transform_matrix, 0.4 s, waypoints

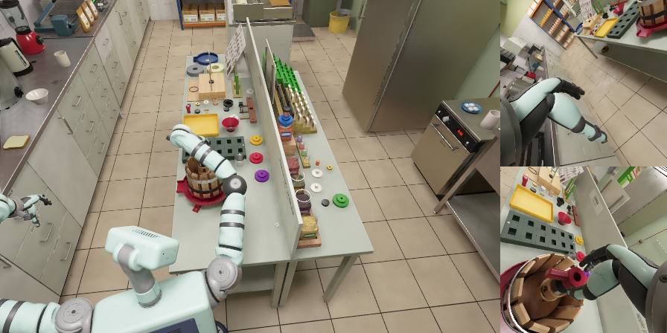R 674 -263 302, 2 0 -100, 62 -79 1, 43, tips 13 11 105, 18 67 105, 3 67 105. L 495 340 342, 0 -1 -100, -97 26 0, 78, tips 13 6 104, 18 -85 105, 3 -84 105. Base. Camera -276 -192 1221, 64 -21 -74, -30 -95 0
right matrix: 0.785 0.619 0.020 0.674 0.619 -0.786 0.002 -0.263 0.017 0.011 -1.000 0.302; gripper: 0.043; thumb: 0.013 0.011 0.105; index: 0.018 0.067 0.105; middle: 0.003 0.067 0.105
left matrix: -0.256 -0.967 0.002 0.495 -0.967 0.256 -0.006 0.340 0.005 -0.003 -1.000 0.342; gripper: 0.078; thumb: 0.013 0.006 0.104; index: 0.018 -0.085 0.105; middle: 0.003 -0.084 0.105
base: 0.000 0.000 0.000

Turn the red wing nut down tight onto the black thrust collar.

right matrix: 0.725 0.686 0.054 0.662 0.688 -0.725 -0.035 -0.251 0.015 0.063 -0.998 0.305
left matrix: -0.256 -0.967 0.002 0.495 -0.967 0.256 -0.005 0.340 0.004 -0.003 -1.000 0.342; index: 0.018 -0.084 0.105
